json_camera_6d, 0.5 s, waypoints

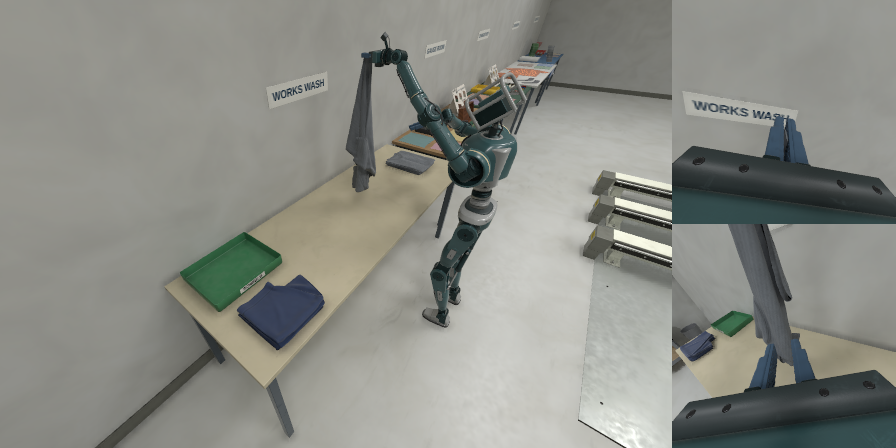R 452 -576 1673, -94 27 18, -3 -62 78, 21. L 144 -851 1411, -71 -40 58, 70 -45 55, 4. Base. Camera 1110, -2 -78 -62
{"right": {"position": [0.452, -0.576, 1.673], "rotation": [-0.327, -0.735, -0.594, -0.026, -0.622, 0.783], "gripper": 0.021}, "left": {"position": [0.144, -0.851, 1.411], "rotation": [-0.041, -0.797, -0.602, 0.702, -0.452, 0.550], "gripper": 0.004}, "base": [0.000, 0.000, 0.000]}

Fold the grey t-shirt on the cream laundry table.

{"right": {"position": [0.485, -0.561, 1.708], "rotation": [-0.400, -0.706, -0.584, -0.034, -0.626, 0.779], "gripper": 0.034}, "left": {"position": [0.123, -0.819, 1.457], "rotation": [-0.045, -0.800, -0.598, 0.686, -0.460, 0.564], "gripper": 0.006}, "base": [0.000, 0.000, 0.000]}
